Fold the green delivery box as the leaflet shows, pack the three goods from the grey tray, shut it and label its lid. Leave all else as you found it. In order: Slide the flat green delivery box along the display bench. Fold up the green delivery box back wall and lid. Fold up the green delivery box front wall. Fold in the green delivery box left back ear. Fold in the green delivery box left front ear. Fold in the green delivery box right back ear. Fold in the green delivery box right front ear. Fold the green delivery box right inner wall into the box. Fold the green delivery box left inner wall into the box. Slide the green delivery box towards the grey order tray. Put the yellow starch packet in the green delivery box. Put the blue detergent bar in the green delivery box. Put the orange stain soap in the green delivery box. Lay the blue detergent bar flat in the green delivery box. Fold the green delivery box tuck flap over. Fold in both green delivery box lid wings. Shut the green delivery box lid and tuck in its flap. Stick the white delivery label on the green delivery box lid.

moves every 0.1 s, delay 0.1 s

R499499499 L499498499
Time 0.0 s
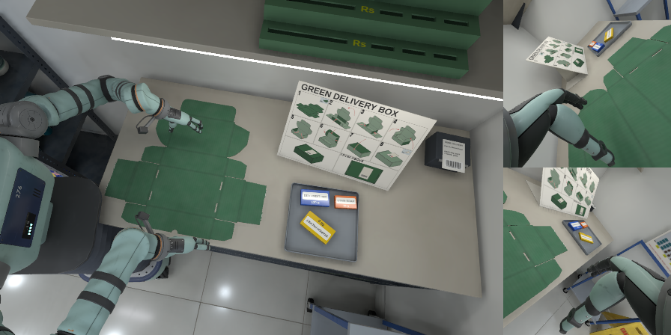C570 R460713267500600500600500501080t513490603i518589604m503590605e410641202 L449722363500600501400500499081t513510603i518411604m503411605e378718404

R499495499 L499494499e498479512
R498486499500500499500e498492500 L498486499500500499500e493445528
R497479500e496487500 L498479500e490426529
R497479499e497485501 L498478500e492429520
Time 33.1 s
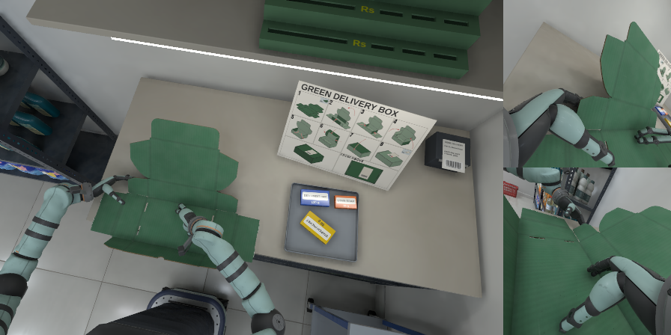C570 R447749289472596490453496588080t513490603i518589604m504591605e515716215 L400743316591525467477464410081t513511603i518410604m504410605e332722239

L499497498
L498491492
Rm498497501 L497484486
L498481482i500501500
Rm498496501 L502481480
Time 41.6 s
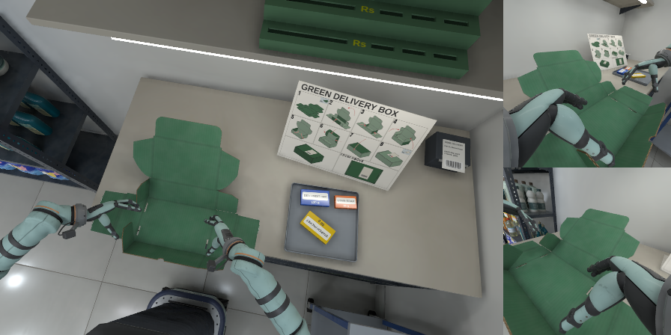C570 R473726274438578493497506600080t513490603i518589604m504589605e538708191 L412721286555573459443497418081t513511603i518411604m503411605e319710241

R532498482492521516500 L525500511518514516500
R530502488492518517500 L525502509517514515500
R528508497493514517500e498507478 L525507507516512512500
R524519514495507518500e488520498 L527521502510507507500
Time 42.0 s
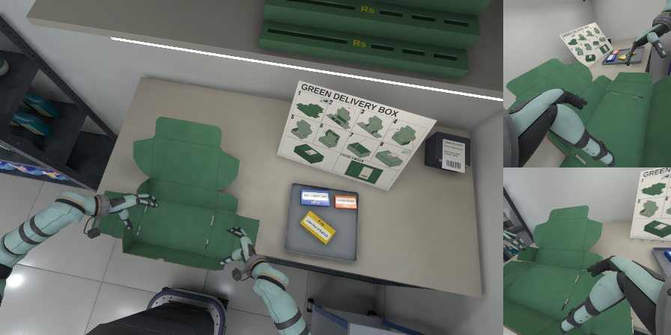C570 R487726267420560506523521595080t513490603i518589604m504589605e543706174 L423722291527592472426502433081t513511603i518411604m503411605e332704254

R521530529497501520500e479529519 L526536497
R519535537498499521500e473530533 L517546497
R516534538498498519500e470525542 L508547498
R509525542499499511500e473512551 L502533497
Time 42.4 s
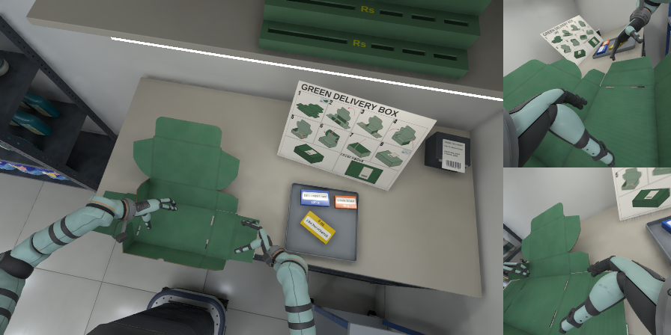C570 R497737278406534508520534592080t513490603i518589604m504589605e535717179 L433737291520596478422502438081t513511603i518411604m503411605e342711253

R501514545501500503500 L499518497
R487505531 L498510499
R475501514 L498509499
R471500505500500499500 L499504498
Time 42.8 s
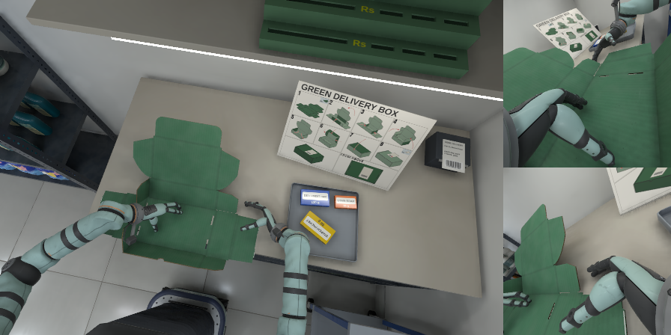C570 R498745295403523506515536592080t513490603i518589604m504589605e525720197 L434748291520596478422502438081t513511603i518411604m503411605e343716249

R473500504 Lm500500501
R484500503m498501500
L500501500499500501500
R498499500
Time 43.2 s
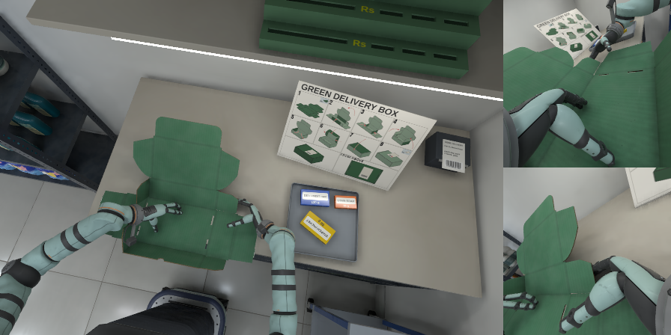C570 R488745297403524507515536592080t513490603i518589604m505589605e522721199 L434749291521596480422504438081t513511603i518411604m504409605e343717249

Rm497502501
R499498498 Lm499501501
R499491493m497503500
R498484487
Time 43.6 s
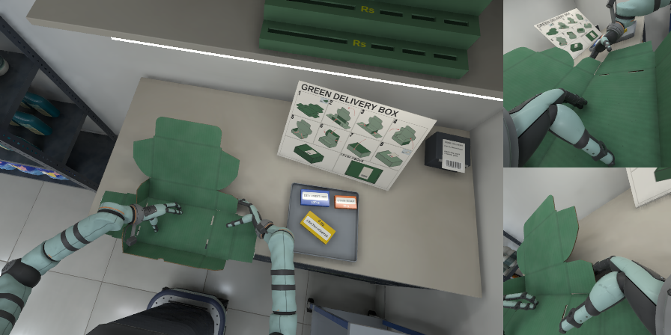C570 R488745297403524507515536592080t513490603i518589604m504589606e522722199 L434749291521596480422504438081t513511603i518411604m504410605e343717249

R495479484m500500499 Lm499501501
R491478483m501499500
R486480484
R482483485m501499500
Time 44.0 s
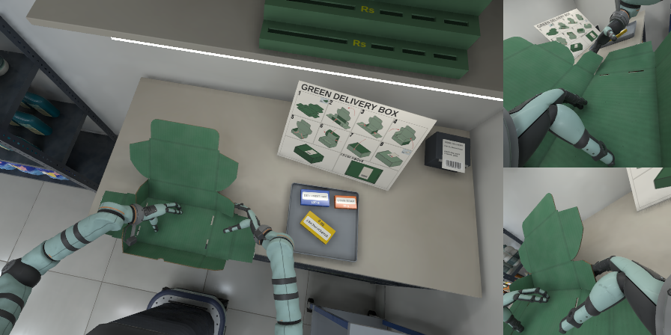C570 R486737291403524507515536592080t513490603i517590604m502591605e527720192 L434749291521596480422504438081t513511603i518411604m504410605e343717249

R476486488
R472490491i501498501
R469496497
R468501502
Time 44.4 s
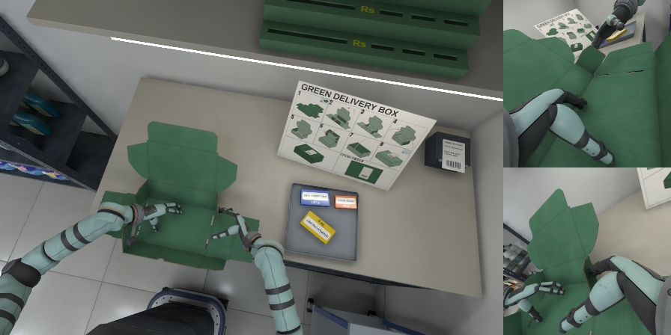C570 R476732286403524507515536592080t513490603i517590604m503589605e529720189 L434749291521596480422504438081t513511603i518411604m504410605e343717249

R471505507
R476509512
R481514515
R486516516i500501500 Lm499501501
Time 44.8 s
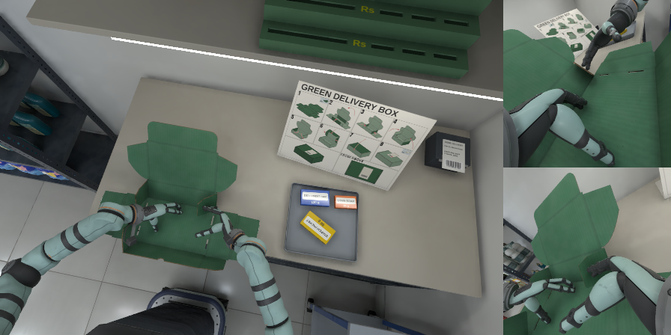C570 R464734289403524506515536592080t513490603i518588604m503589605e524723194 L434749291521596480422504438081t513511603i518411604m504410605e343717249

R493510510
R499501501m500501500
R508489489 Lm498501500
R517480480
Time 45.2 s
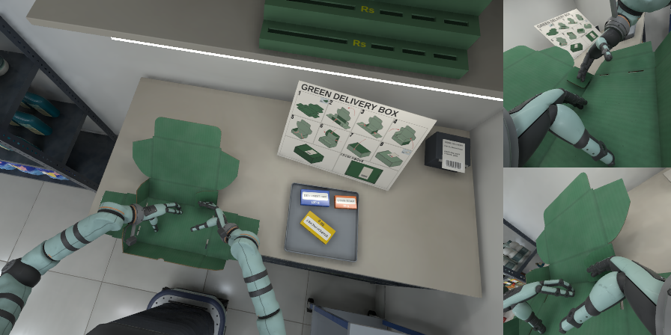C570 R460739293403524506515536592080t513490603i518588605m504589605e520724197 L434749291521596480422504438081t513511603i518411604m504410605e343717249

R527480481
R534486487
R539496497
R538504504 Lm499502501
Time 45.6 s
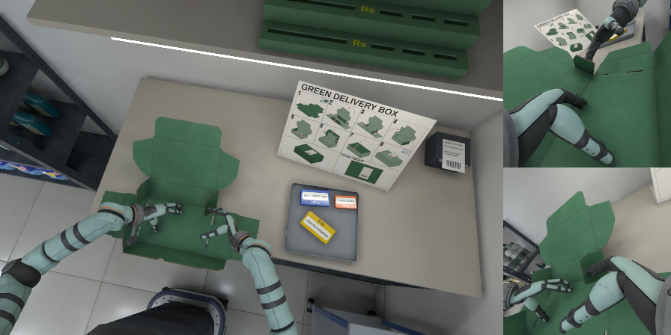C570 R471732286403524507515536592080t513490603i518588605m504590605e529720190 L434749291521596480422504438081t513511603i518411604m503410605e343717249

R523504504
R507500501 L499502499
R500499500
hold
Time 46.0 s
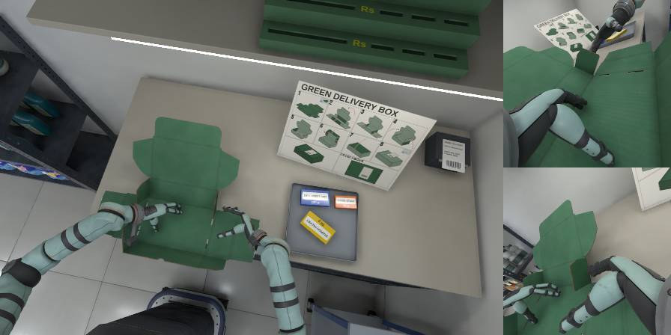C570 R482733287403524506515536592080t513490603i518588605m504590605e530719189 L434749291521596480422504438081t513511603i518411604m503410605e343717249

hold
R518499487e505500487
R533499472500501500500e512498471
R524502459500505502500e510501454
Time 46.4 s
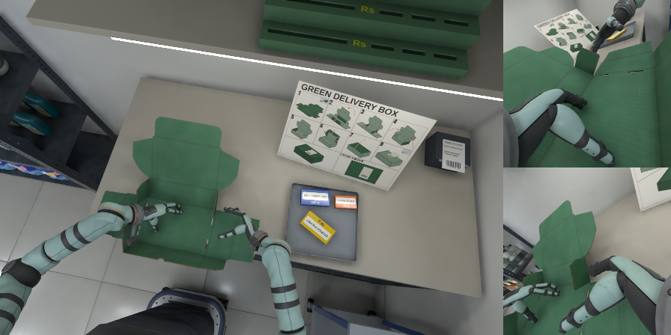C570 R485734285403524506515536592080t513490603i518588605m504590605e531719187 L434749291521596480422504438081t513511603i518411604m504410605e343717249

R507506451501509504500e503506442
R497507447501511504500e496506436 Lm499502502
R494507446501512505500e490505434
R493507446501512505500e483503433
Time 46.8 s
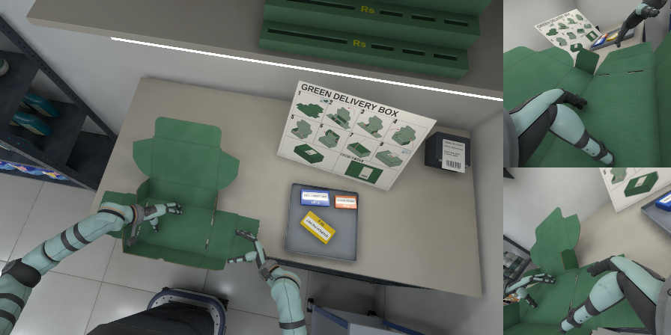C570 R491736265404520518525536590080t513490603i518588605m504590605e533720163 L434749291521596480422504438081t513511603i518411604m503410605e343717249

R492509446501511505500
R489509448500507504500
R484509454500502502500
R478506474 Lm499503500
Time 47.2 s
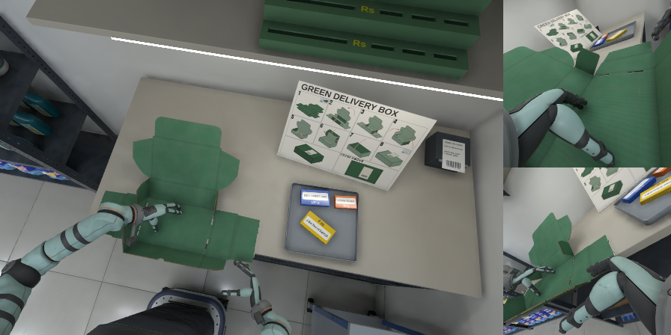C570 R488740243407514534536537585080t513490603i518588605m504590605e524719135 L434749291521596480422504438081t513511603i518411604m503410606e343717249

R474503495
R472501505
R474498507500499500500 Lm500504501
R488493511500497500500e502508515
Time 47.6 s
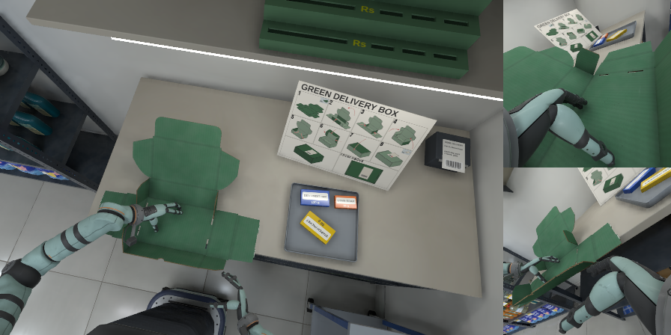C570 R477742237407514534536537586080t513490603i518588605m504590605e519721130 L434749291521596480422504438081t513511603i518411604m503410605e343717249

R501487517500494500500e516502525
R506485522500489500500e526496535
R506485524500486500500 Lm499504501
R500487525502487499500
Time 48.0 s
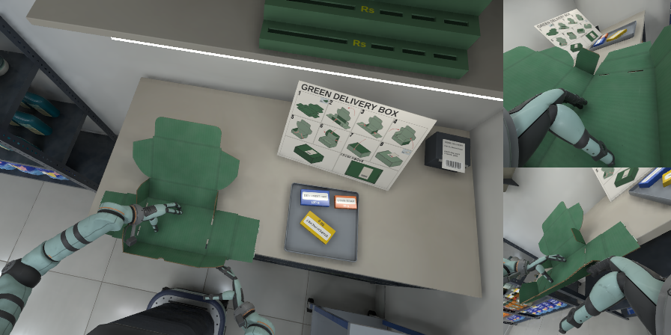C570 R475738244404513524528537589080t513490603i518588605m504590605e524722140 L434749291521596480422504438081t513511603i518411604m504410605e343717249

R493490525504490499500
R484493522505494499500i501503499
R477496519505498499500
R473500514504499499500
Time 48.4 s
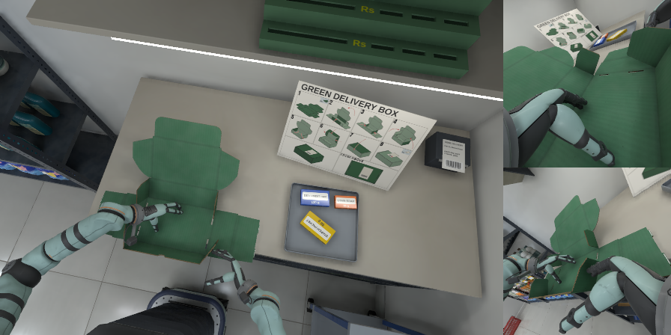C570 R472734254401514510514533593080t513490603i517588605m504590605e529723156 L434749291521596480422504438081t513511603i518411604m503410605e343717249

R472503508504500500500 Lm499503502
R472506500503500500500i500499500
R473507494e482513498
R475509488
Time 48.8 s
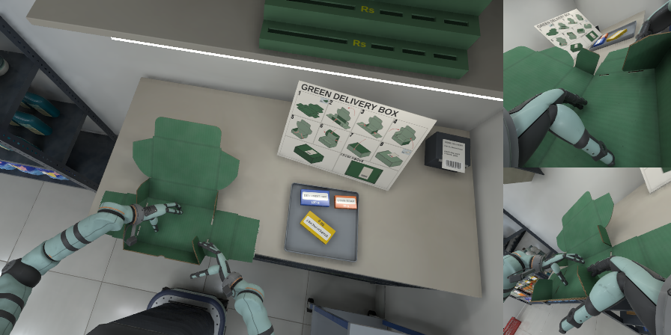C570 R461736258401514510513528595080t513490603i518590604m504590605e523729161 L434749291521596480422504438081t513511603i518411604m503410605e343717249

R479510485m500499500
R488506490 Lm499504501
R498500498
R512492509
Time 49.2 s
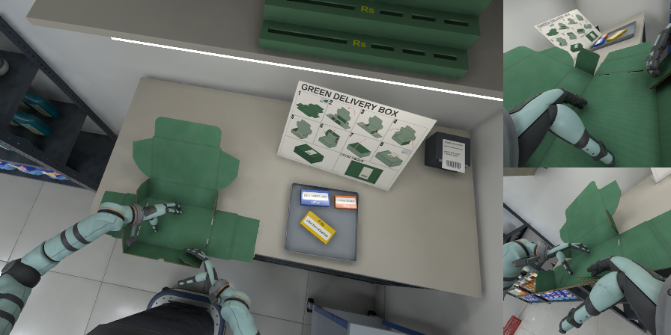C570 R452740254401514510513527595080t513490603i518589604m504590605e517733157 L434749291521596480422504438081t513511603i518411604m503410606e343717249

R524487515
R532486511499500500500
R535488502497500500500
R536493489495501501500e518484485 Lm499504501
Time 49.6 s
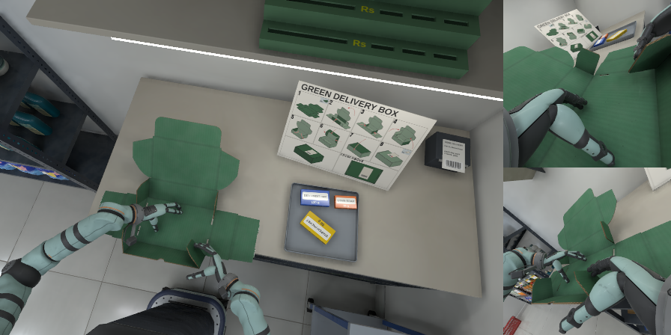C570 R461736258401514510513528595080t513490603i518589604m504590605e524728161 L434749291521596480422504438081t513511603i518411604m504410605e343717249

R534498480495501501500e513485476
R520499485497500500500e508490484
R506499495499500500500
hold
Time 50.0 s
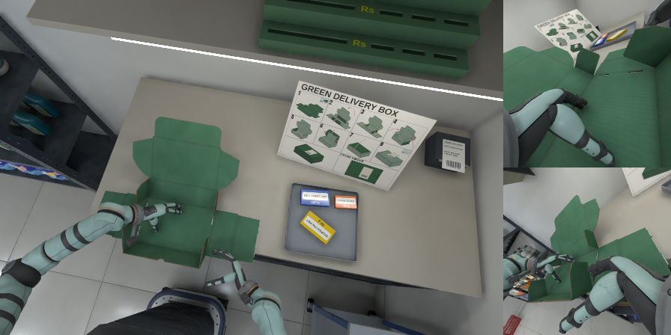C570 R475734252401514509514534593080t513490603i518589604m504589605e530722154 L434749291521596480422504438081t513511603i518411604m503410605e343717249

R499499500 Lm499504501
hold
R502498498 L499499498t500497501i500503501m499505500
R518499491 L498487497t500492501i500509501m500509500
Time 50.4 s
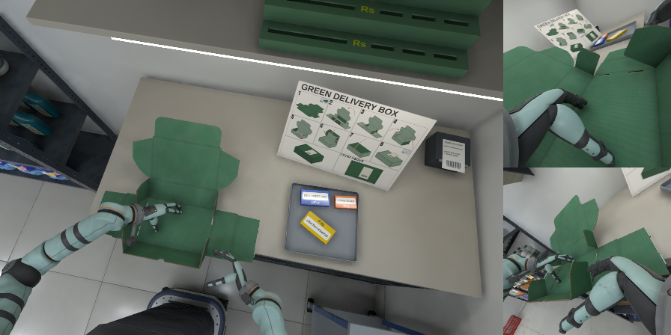C570 R475734252401514510514534593080t513490603i518589604m504589605e530722154 L434749291521596480422504438081t513511603i518411604m504410605e343717249

R534500481501501499500 L496474497499501501500t500489501i500512501m500512500
R532506470504506496500 L495471501501506502500t500488501i500510500m500512500
R522513461507512493500 L495476505503512503500t500488500i500509499m500512500
R515519457510515492500 L494480508504515503500t500489500i500510500m500512500
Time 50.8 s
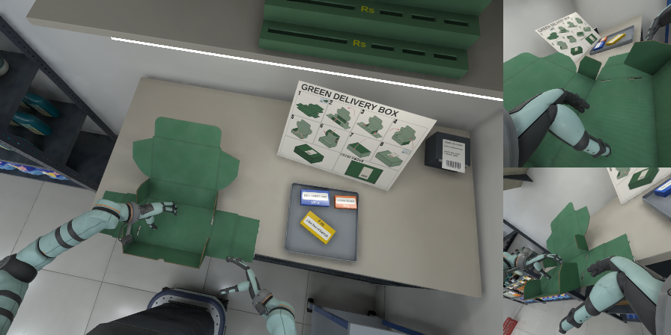C570 R486736245402516514519532593080t513490603i518589604m504589605e529719143 L433741291518596479419503441064t513500605i518424606m503422605e342713252

R511524461510514492500 L493482510505516503500t500490500i500510500m500510500
R509535477507506498500e456518479 L493483511505516504500t500496500i500505500m500505500
R508541493504497504500e473524509 L493484512505517504500t500497500i500504500m500503500
R504527501502496504500e490516514 L495484512505517504500t500497500m500502500
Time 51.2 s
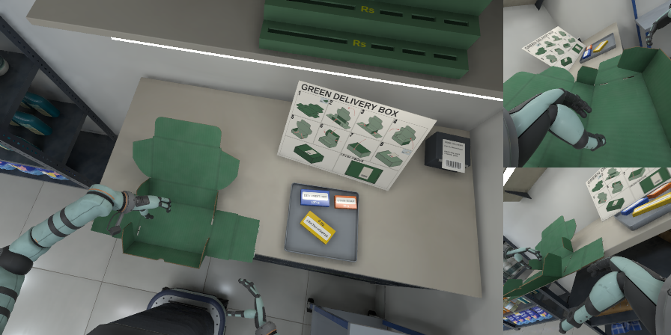C570 R492747230408521533537517591080t513490603i518589604m504589605e511723124 L430733295509598483408501461041t513489605i518434606m503435605e343705258

R501509501 L495483511505516504500t500500499m500501500
R500500499500499500500 L493483510505517504500t500491499i500506499m500504499
R499498498 L490484509505517504500t500498500i500500499m500501500
L482489510505516503500i500499500
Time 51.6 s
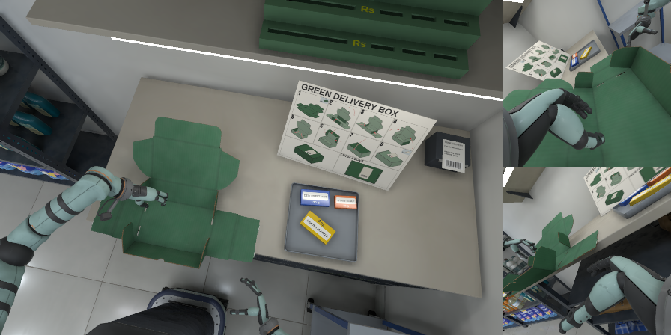C570 R494755231406517530532517593080t513490603i518589604m504589605e508727127 L427727301499599490401497487036t513486604i518438605m503437605e347698262

L473494511505516503500m500498500
L471497512505515504500m500499500
L474497510505514504500
L482497506503509502500
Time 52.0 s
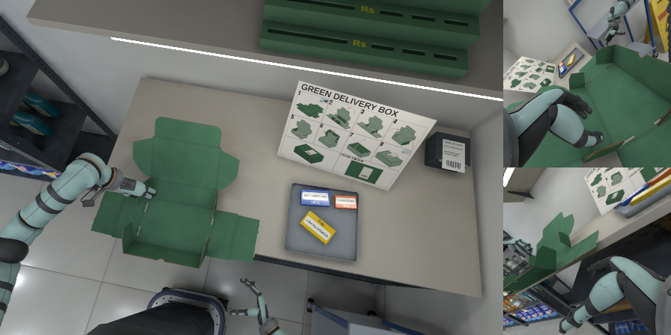C570 R493755231406517529532517593080t513490603i518589604m504589605e508727128 L417724307492600498401492511035t513484605i518437605m503436605e346693264

L491498502501504501500
L497499500501502501500
hold
hold
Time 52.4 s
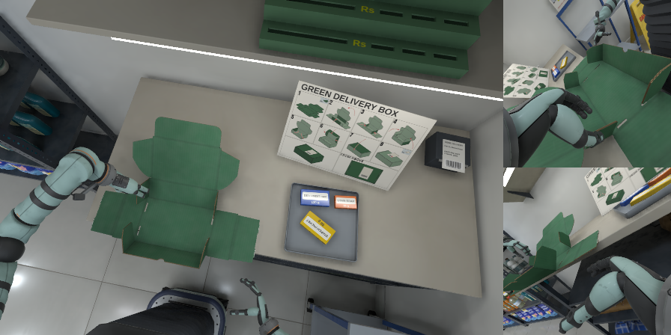C570 R493755231406517529532517593080t513490603i518589604m504589605e508727128 L412724309490599502403490520035t513484605i518437605m503436605e345692264

hold
hold
R498499499
L499498498
hold
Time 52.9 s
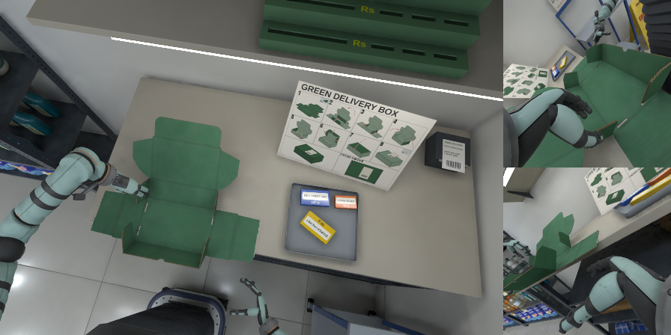C570 R493755231406517529532517593080t513490603i518589604m504589605e508727128 L412724309490599502403489520035t513484605i518437605m503436605e345692264

R499498499
hold
hold
L499505499
L499511499
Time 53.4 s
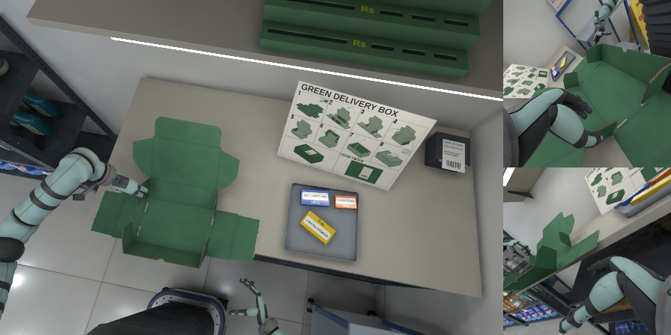C570 R493755231406517529532517593080t513490603i518589604m504589605e508727127 L412724309490599502403489520035t513484605i518437605m503436605e345692264

L499517499
L499521499
L500522499
L499521499
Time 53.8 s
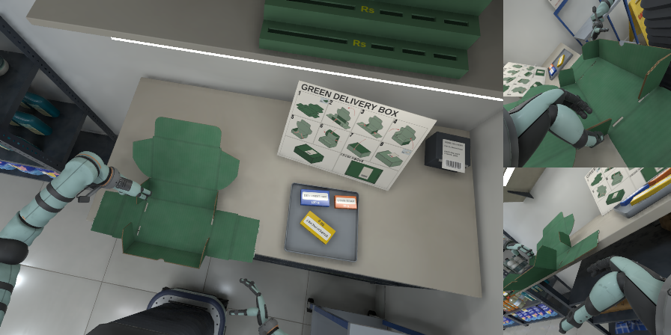C570 R493755231406517529532517593080t513490603i518589604m504589605e508727127 L412731309490599502403490520035t513484605i518437605m503436605e345696263

L499513499
hold
hold
hold
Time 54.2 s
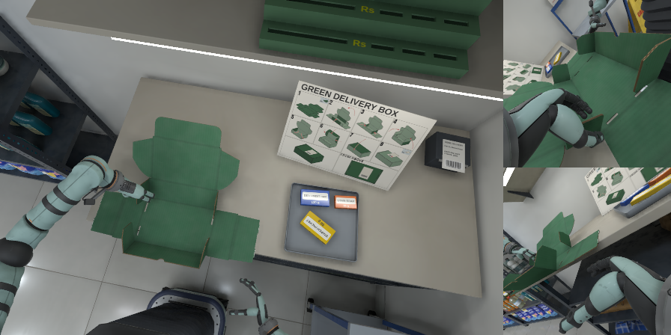C570 R493755231406517529532517593080t513490603i518589604m504589605e508727127 L412738309490599502403490520035t513484605i518437605m503436605e346699262

Lt501487500i500512500m500486500
Lt502477498i500518496m500479501
Lt502478497i500520494m500479500
Li499519492m500479498
Lt501492498i499517490m500479495
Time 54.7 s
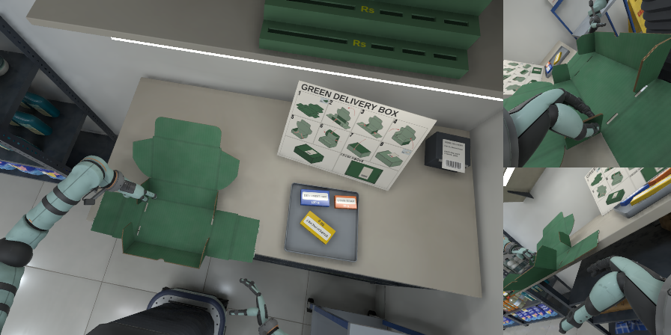C570 R493755231406517529532517593080t513490603i518589604m504589605e508727127 L412738309490599502403490520019t514467604i518453602m503418606e346699262

Lt501488496i499517489m500479493
Lt502486495i499515490m500484494
Lt502485495i499513492m500489496
Lm501492497
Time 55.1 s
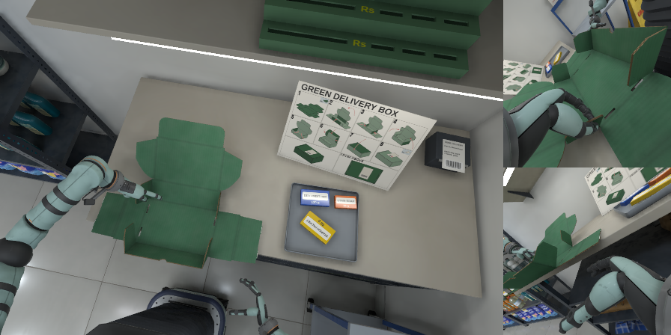C570 R493755231406517529532517593080t513490603i518589604m504589605e508727127 L412738309490599502403490520029t514468604i517459600m503393600e346699262

Lm501493497
hold
hold
L500501494504500502500
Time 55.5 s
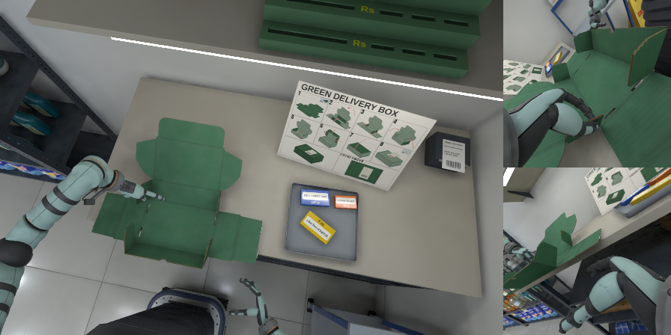C570 R493755231406517529532517593080t513490603i518589604m504589605e508727127 L412738309490599502403490520034t514467605i518459600m504383596e346699262

L499504488508500505500e492509493
L498507486510499506500
L498509485511499507500
L498511486511499507500
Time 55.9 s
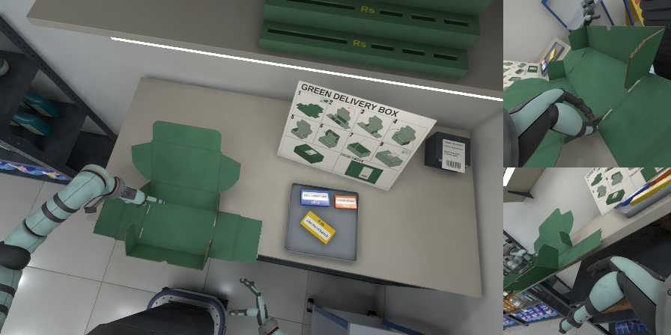C570 R493755231406517529532517593080t513490603i518589604m504589605e508727127 L412739305484598512403482518034t514468605i518459600m504383596e343702259

L498513488511499507500
L498513489510499507500
L498511492508498506500
L497511495504499504500
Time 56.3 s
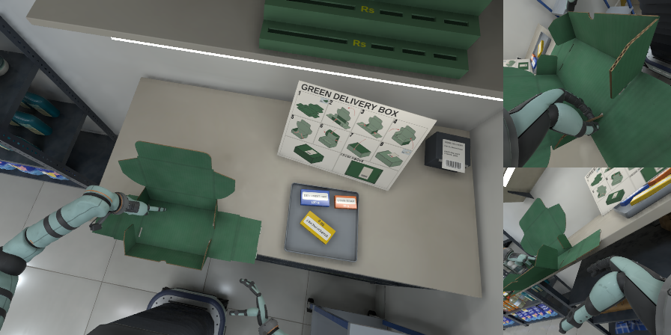C570 R493755230406517529532517593080t513490603i518589604m504589605e508727128 L412743300476593529405471512035t515468605i518458600m504383596e339705256

L497511498501500503500
Lt500485495
L498504500
hold
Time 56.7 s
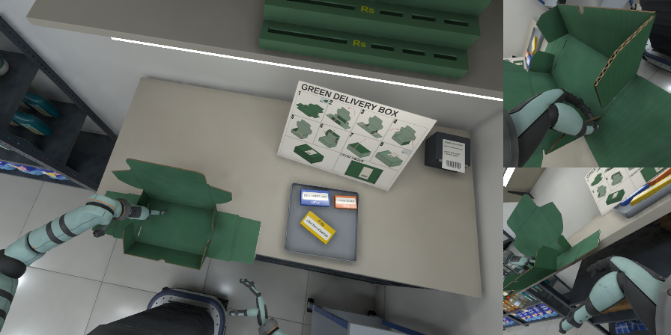C570 R493755230406517529532517593080t513490603i518589604m504589605e508727128 L411746299473591533406469510035t515468605i518458600m504383596e338707255

hold
hold
Rt499491496i501513494m500514497
Rt498486493i502517491m500516495
Rt498486493m500515496
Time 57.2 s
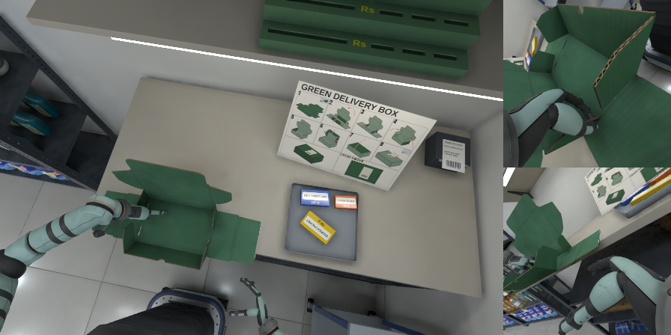C570 R493755231406517529532517593080t513485602i518596601m504597604e508727128 L411746299473591533405469510035t514468605i518458600m504383596e338707255

Rm500510496
Rm500506498
hold
Ri500501500
hold
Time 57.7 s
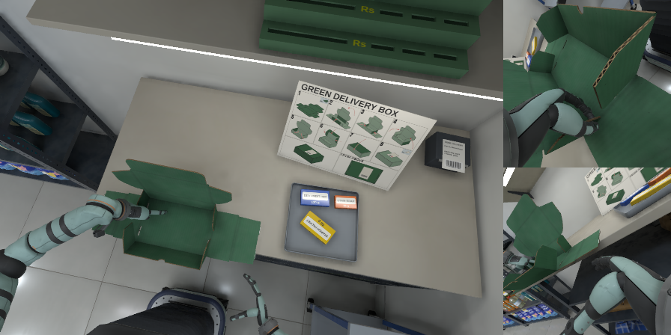C570 R493755231406517529532517593080t511475596i520606595m504610599e508727128 L411746299473591533405469510035t514468605i518458600m504383596e338707255

hold
R501499511500501500500
R503499523
R504498527
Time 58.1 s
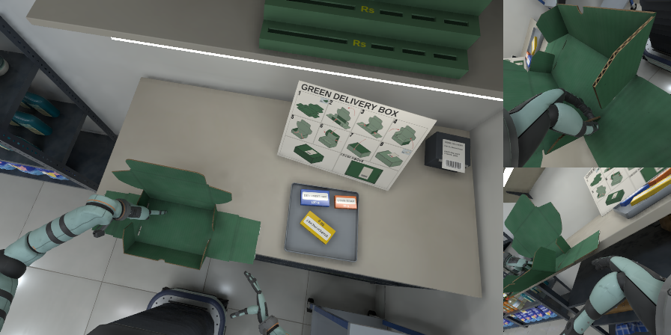C570 R494755234406517530533517593080t511475596i520607595m504610599e509727129 L411746299473591533405469510035t514468605i518458600m504383596e338707255

R504497525500501500500
R502492515
R501485505500500499500
R500473503503495497500
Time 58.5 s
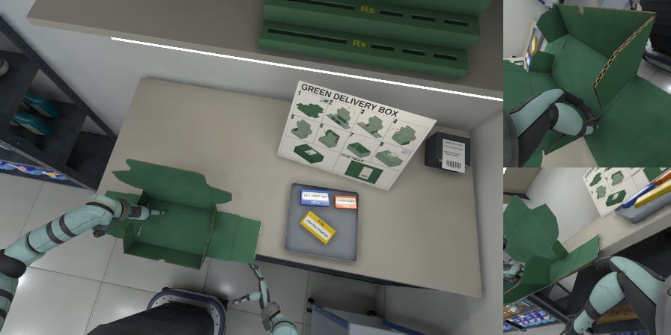C570 R495753242406517531533517593080t511475596i520607595m504610599e513730137 L411746299473591533405469510035t514468605i518458600m504383596e338707255

R498464507507489496500
R494463517509486493500i501502498
R490466524511486490500i502504497
R485471526513486486500i503506494
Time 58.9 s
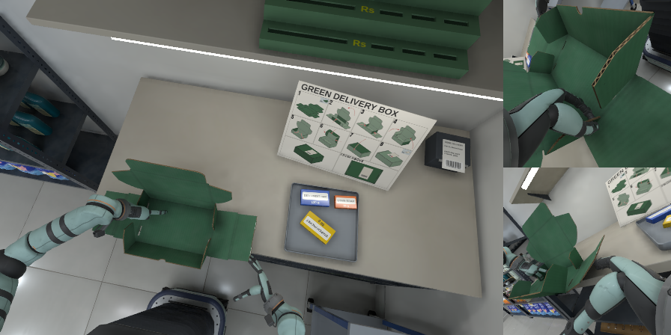C570 R494739247404523517519505598080t511475596i519607595m504610599e521726143 L411746299473591533405469510035t514468605i518458600m504383596e338707255

R481476524513486484500i504507494
R481484517511489486500i504507493
R484491509509492488500
R485494505508494489500
